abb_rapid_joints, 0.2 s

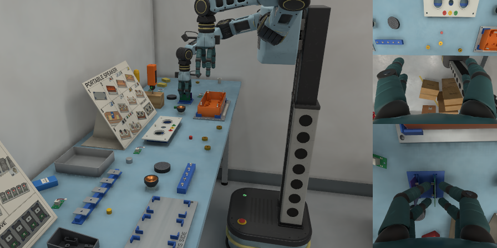R joints 75 30 -100 82 79 -71 -35, 500 -132 49, -1 0 -100, 1 100 0, 14, tips 19 -15 131, 19 15 131, -19 15 131, -19 -15 131. L joints 30 124 -22 134 -61 78 -64, 305 361 313, 0 0 -100, 0 -100 0, 112, tips 19 66 131, 19 -66 131, -19 -66 131, -19 66 131. Torso joints 757. Base. Camera 107 1561 597, 20 -90 -39, -98 -22 -1
T_ROB_R: MoveAbsJ [75.0,30.0,-100.1,81.5,79.3,-71.2,-35.1], vmax, fine, tool0;
T_ROB_R: g_MoveTo 13.8;
T_ROB_R: Set_thumb [18.6,-15.0,131.1];
T_ROB_R: Set_index [18.6,15.0,131.1];
T_ROB_R: Set_middle [-18.6,14.8,131.1];
T_ROB_R: Set_ring [-18.6,-14.7,131.0];
T_ROB_L: MoveAbsJ [29.7,124.0,-22.2,134.3,-60.7,78.1,-64.1], vmax, fine, tool0;
T_ROB_L: g_MoveTo 111.7;
T_ROB_L: Set_thumb [18.6,66.1,131.0];
T_ROB_L: Set_index [18.6,-66.1,131.0];
T_ROB_L: Set_middle [-18.6,-66.1,131.0];
T_ROB_L: Set_ring [-18.6,66.1,131.0];
Set_torso [756.6];
Set_base [0.0,0.0,0.0];

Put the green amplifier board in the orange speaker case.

T_ROB_R: MoveAbsJ [74.9,30.0,-100.2,81.5,79.2,-71.0,-35.1], vmax, fine, tool0;
T_ROB_R: g_MoveTo 12.4;
T_ROB_R: Set_thumb [18.6,-12.5,131.1];
T_ROB_R: Set_index [18.6,12.7,131.2];
T_ROB_R: Set_middle [-18.6,12.4,131.2];
T_ROB_R: Set_ring [-18.6,-12.3,131.0];
Set_base [-0.1,0.1,0.0];
